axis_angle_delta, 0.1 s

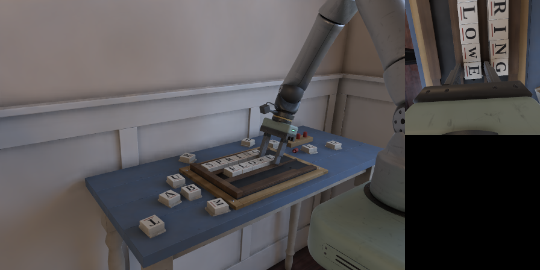R 470 -67 837, 0 34 -94, 100 1 0, 54. Base. Camera -154 639 1212, 78 -55 -31, -57 -82 1

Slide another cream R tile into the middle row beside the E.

position: 0.1 0.0 0.9; rotation: 0.05 -0.15 -0.99 0.3
base: 0.0 0.0 0.0
